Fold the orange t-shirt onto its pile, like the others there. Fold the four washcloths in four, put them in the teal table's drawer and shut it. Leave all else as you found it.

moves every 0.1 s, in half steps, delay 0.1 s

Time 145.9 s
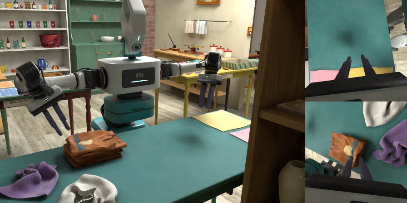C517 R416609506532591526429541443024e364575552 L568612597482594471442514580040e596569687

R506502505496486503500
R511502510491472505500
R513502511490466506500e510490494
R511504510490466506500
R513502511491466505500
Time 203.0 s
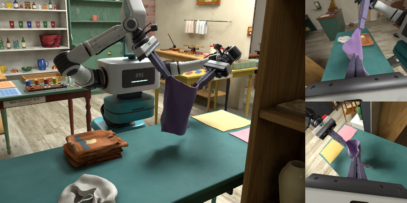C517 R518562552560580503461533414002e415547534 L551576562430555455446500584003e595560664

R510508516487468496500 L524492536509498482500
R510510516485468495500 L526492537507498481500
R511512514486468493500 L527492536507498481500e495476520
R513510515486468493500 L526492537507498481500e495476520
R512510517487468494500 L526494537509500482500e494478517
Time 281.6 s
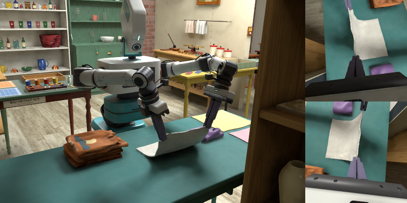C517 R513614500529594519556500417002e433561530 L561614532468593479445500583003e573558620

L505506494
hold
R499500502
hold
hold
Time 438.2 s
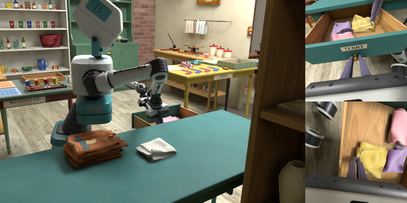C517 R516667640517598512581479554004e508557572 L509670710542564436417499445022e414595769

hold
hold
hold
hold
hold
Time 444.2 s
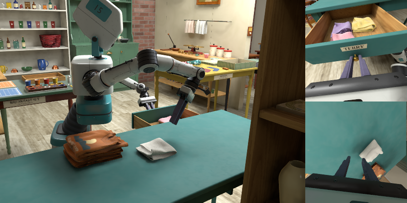C517 R526621563456584467468452419046e496544545 L509670710542564436417499445022e414596769

R499508462479530501500e509526491
R496512458477530502500
R494514457474528503500
R490522453472524506500
R484532450471522510500e516538503
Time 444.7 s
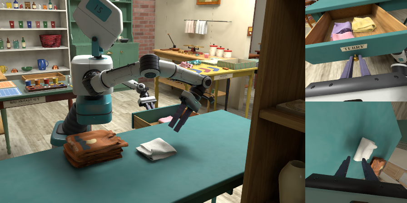C517 R525624552445576464449436443046e498549544 L509670710542564436417499445022e414595769

R481538448471522510500e515548496
R482538451473520509500
R488524470484512506500
R496508489495504502500
hold
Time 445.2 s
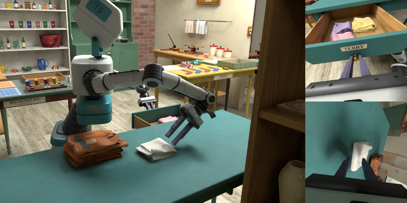C517 R521632541434563459447422467046e502559544 L509670710542564436417499445022e414595769

hold
R496508498
R491516496
R487514494
R484506492
R484502492
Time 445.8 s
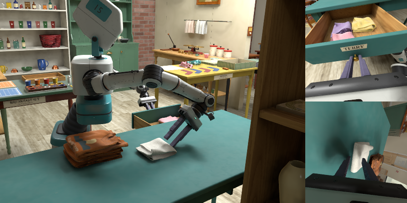C517 R520635540434563459447422467046e501560543 L509670710542564436417499445022e414595769

R488502492
hold
R498500499
hold
hold
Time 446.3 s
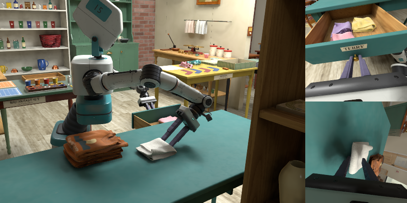C517 R517635538434563459447422467046e500559540 L509670710542564436417499445022e414595769

R504504502500500500486
R507510504
hold
hold
hold
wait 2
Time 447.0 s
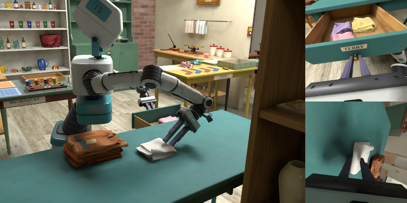C517 R518636539434563459447422467032e500560541 L509670710542564436417499445022e414595769

R500504500500500500490
R498508499
hold
hold
hold
hold
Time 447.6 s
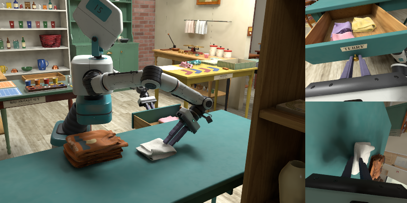C517 R518637539434563459447422467022e500560541 L509670710542564436417499445022e414595769

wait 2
R496502498500500500493
R493506496
R495504497500500500493e496508489
hold
R497504496499500502493
hold
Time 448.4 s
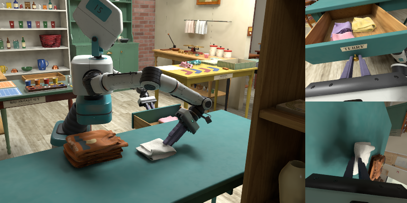C517 R517638538434563459446422467015e500561539 L509670710542564436417499445022e414596769

R500500500500500500497
hold
R500502500500500500497
hold
hold
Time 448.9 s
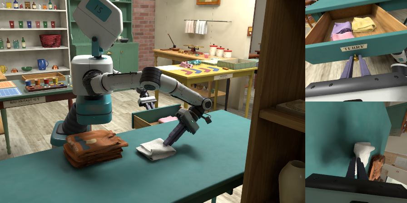C517 R517638538434563459447422467007e500561539 L509670710542564436417499445022e414596769

hold
R498472499506498492500
R497442496511496481500
R499426497513492478500
R502426501514490480500
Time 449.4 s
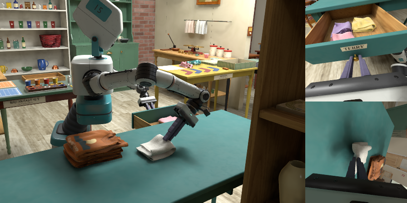C517 R516630537441571461441430461007e495556534 L509670710542564436417499445022e414595769

R505422507514488480500
R508420511514486480500
R508432515513482482500
R509448518513480486500e470476488
R512464521509474491500e486476502
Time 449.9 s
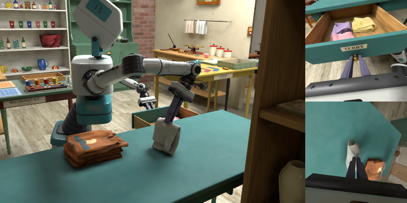C517 R518611540461585465436447444006e482547524 L509670710542564436417499445022e414596769

R511474528504470495500
R512480535503468499500
R516480541504466502500
R517482546504466502500
R517486553503466499500
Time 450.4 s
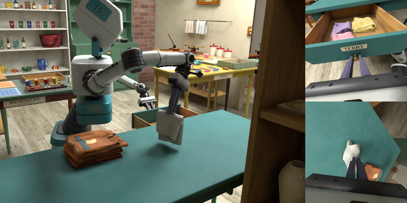C517 R521604549474588460454452425006e482541527 L509670710542564436417499445022e414596769

R517488555503466499500
R518488558503466499500
R518492560504468500500
R517494562504468500500
R518494560504466497500
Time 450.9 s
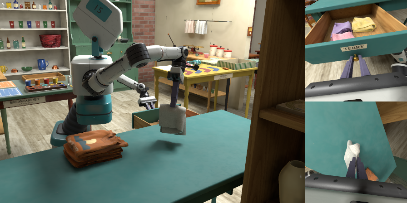C517 R526601565488589456479454414006e486537536 L509670710542564436417499445022e414596769

R516496559504466497500
R512498557503466499500e509486531
R513500555502466501500
R511500554502466501500
R511502554502468501500
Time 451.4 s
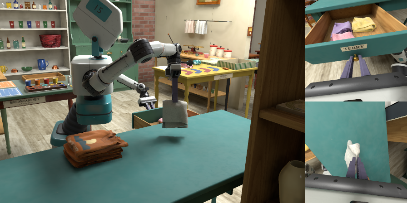C517 R529600581503590456507456411006e489534545 L509670710542564436417499445022e414596769

R510500556500468500500
R509500558500466500500
R509500558500466500500
R508500553502468501500
R506500534502480501500
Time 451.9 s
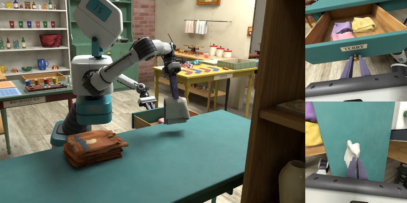C517 R531600596516590459534456417006e493533554 L509670710542564436417499445022e414596769

hold
hold
hold
hold
hold
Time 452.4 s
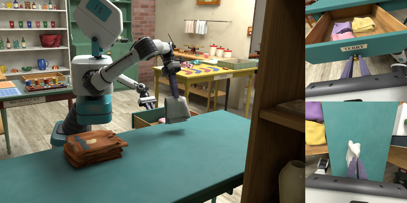C517 R532600599518590461538457419006e493533556 L509670710542564436417499445022e414596769

R500500500500498500500
hold
hold
R503500526500486500500
R505500549500472500500
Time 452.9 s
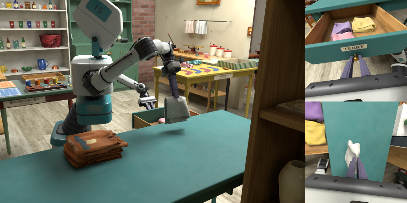C517 R532600599519590461540457419006e493533555 L509670710542564436417499445022e414596769

R506500561498466499500e504492533
R504500560500466500500e504492533
R504500560500466500500e504496529
R502500559500466500500
R500500558500466500500
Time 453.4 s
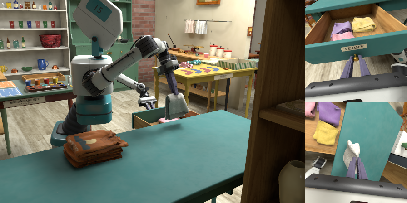C517 R533600615530590468562456435006e494531564 L509670710542564436417499445022e415595769

R498500559500466500500
R498500559501466498500
R498500559500466496500
R496502558500466496500
R493504559500466496500
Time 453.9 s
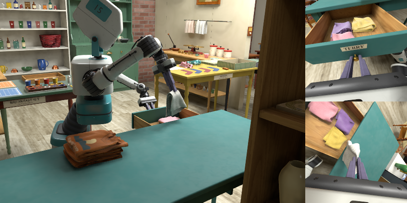C517 R532600631541589479578454458006e495532571 L509670710542564436417499445022e414596769

R493504559499466497500
R492504558498466495500
R491504560500466496500
R489504559500466496500
R489506559500466496500e498498526
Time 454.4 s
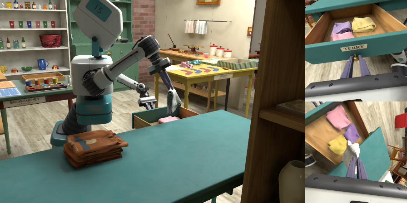C517 R529601647548587492586451484006e496533577 L509670710542564436417499445022e414596769

R488508561498466495500
R486508560498466495500
R486510560500466496500
R486512560500466496500
R484518564503468495500
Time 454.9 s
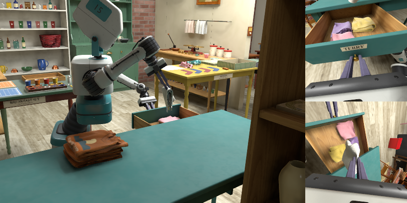C517 R525603664553585508584447512006e496533584 L509670710542564436417499445022e415595769

R483530567504468493500
R482540569504466493500
R483548563504466491500
R485554553504468491500
R489558537504474493500
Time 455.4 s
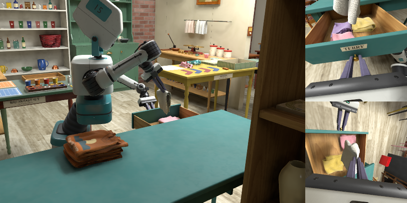C517 R520613681553581526573441534006e498539592 L509670710542564436417499445022e415595769

R493562523504480493500
R497568512504486493500
R499570506503490495500e509530513
R498546504
hold
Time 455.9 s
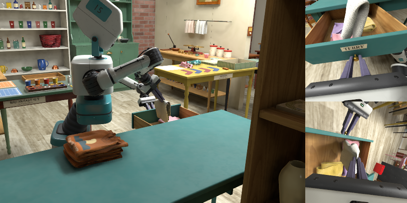C517 R519631686553577536564436543006e501548596 L509670710542564436417499445022e414595769

hold
hold
hold
hold
hold
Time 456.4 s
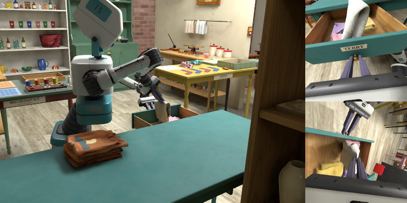C517 R519631686553577536564436543006e502548596 L509670710542564436417499445022e414596769

hold
hold
hold
hold
R494514495499500502500
R487530491496500503500
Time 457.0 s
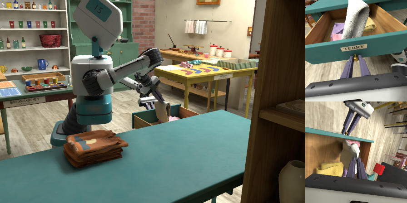C517 R519631686553577536564436543006e502548596 L509670710542564436417499445022e414596769

R480534486496498505500
R476530486495498506500
R473528482496500509500
R471526481493500510500
R472524480493500510500
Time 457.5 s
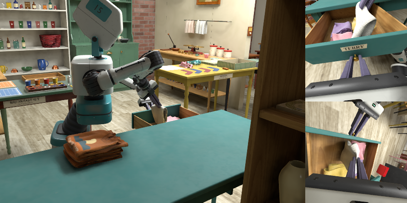C517 R513639682549581533567441545006e503551596 L509670710542564436417499445022e414596769

R469524481492500512497
R469524481492500512500
R469524481492500512500
R471526481491500513500
R471528481491500513500
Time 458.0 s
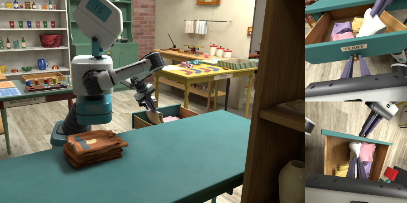C517 R505646677541587527572451549006e504554596 L509670710542564436417499445022e414596769

R472528484491500513500
R474530485490500515500
R478532485490500515500
R480536486490500515500e504518506
R483538489489500517500e503520508
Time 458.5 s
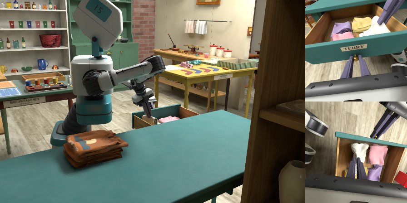C517 R498653672529594519578465552005e505558597 L509670710542564436417499445022e414596769

R486536493490500515500
R491522496496500509500
R496508498498500504500
hold
R500500500
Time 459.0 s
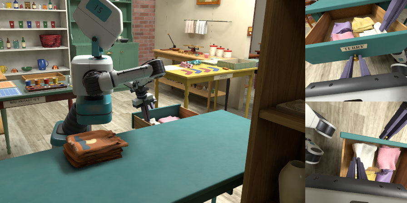C517 R495661670520597514581476554005e505562598 L509670710542564436417499445022e414596769

hold
R497508496497500505500
R492518494495500511500
R492522494491500513500
R495522497492500512500
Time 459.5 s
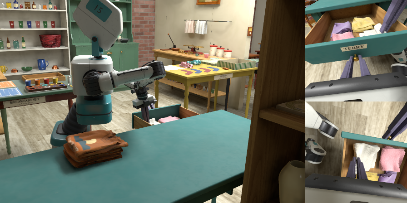C517 R494663669515598511582481554005e506564598 L509670710542564436417499445022e414596769

R495522497492500512500
R495520496493500510500
R496512498496500507500
hold
hold
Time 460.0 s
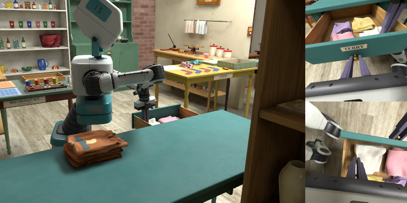C517 R493667669507600505583491555005e506569599 L509670710542564436417499445022e414596769

R500502500500500500515
hold
hold
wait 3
R502496501
R501486498
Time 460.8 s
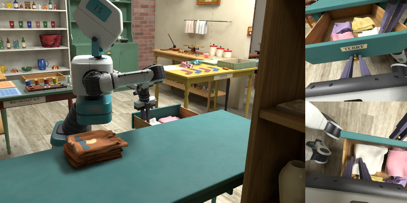C517 R493667669507600505583491555020e506569599 L509670710542564436417499445022e414596769

R499476497
R498464499
R496454498
R497440496
R498428495
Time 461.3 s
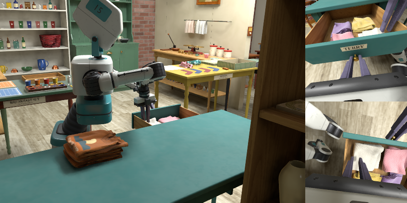C517 R493660668507600505583491555020e506564597 L509670710542564436417499445022e414596769

R504418491
R510416485
R515428478498500499500
R518444477501500498500e493464468
R519452478502500496500
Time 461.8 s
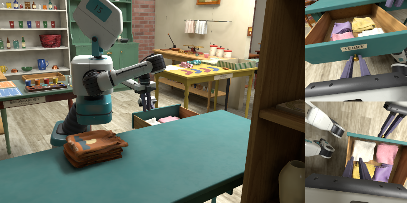C517 R495639665508600505583490555020e505554590 L509670710542564436417499445022e414596769

R520450477503500495500
R528442465504500493500
R535438455504500491500
R525458468
R508486488501500498500
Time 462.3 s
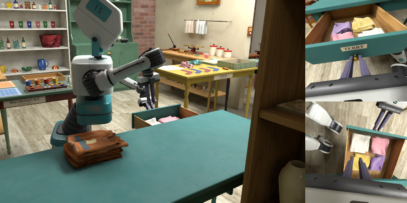C517 R502624657514599509582484555020e503545577 L509670710542564436417499445022e414596769

hold
hold
R534518517502500496500
R567534531503500495500
R579544534504500493500
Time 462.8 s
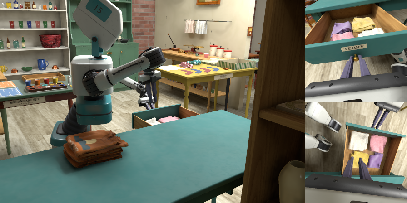C517 R505623657516598511582481555020e504546576 L509670710542564436417499445022e415596769

R577544533506500492500
R575546532506500492500
R574550532506500492500
R572552531504500491500
R570552530504500491500e506532529
